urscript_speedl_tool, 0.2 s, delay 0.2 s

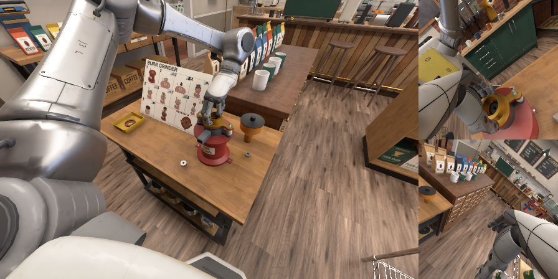R 499 102 76, 0 100 0, 42 0 91, 104, tips 9 -10 133, 25 112 135, 7 113 135, -11 113 131. L 18 330 447, 1 100 0, 55 0 84, 61, tips 12 -11 134, 26 -89 136, 7 -89 136, -11 -44 67. Base. Head 25 45. Camera 546, 0 71 70, 100 0 0

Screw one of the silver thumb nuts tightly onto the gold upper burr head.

speedl(in_tool([0.000, 0.000, 0.000, 0.00, 0.00, 0.00]), a=5) # right
rq_move(0) # right
set_thumb([0.000, 0.000, 0.000]) # right
set_index([0.000, 0.000, 0.000]) # right
set_middle([0.000, 0.000, 0.000]) # right
set_ring([0.000, 0.000, 0.000]) # right
speedl(in_tool([0.000, -0.002, -0.018, 0.00, 0.00, 0.00]), a=5) # left
rq_move(109) # left
set_thumb([-0.001, -0.005, 0.000]) # left
set_index([0.000, 0.000, 0.000]) # left
set_middle([0.000, 0.000, 0.000]) # left
set_ring([0.000, 0.000, 0.000]) # left
set_base([0.000, 0.000, 0.00])
set_head([0.00, 0.00])
